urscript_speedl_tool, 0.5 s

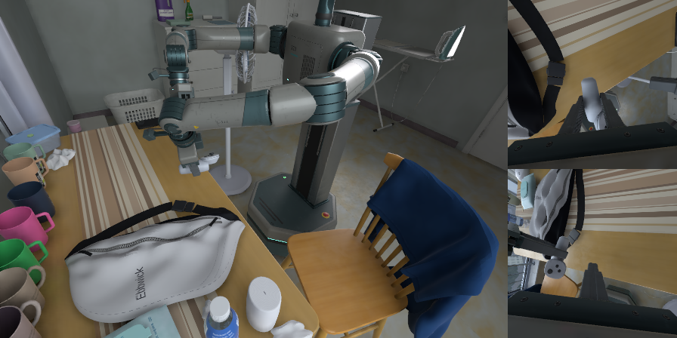R -222 465 783, 10 90 -43, -47 42 78, 0. L -164 512 653, 2 91 42, -28 -40 87, 37. Camera 633, 4 62 79, 100 -6 0

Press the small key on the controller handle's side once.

speedl(in_tool([-0.003, -0.011, 0.027, 0.00, 0.00, 0.00]), a=5) # right
rq_move(254) # right
speedl(in_tool([0.041, 0.077, 0.059, -0.20, 0.12, -0.29]), a=5) # left
rq_move(202) # left
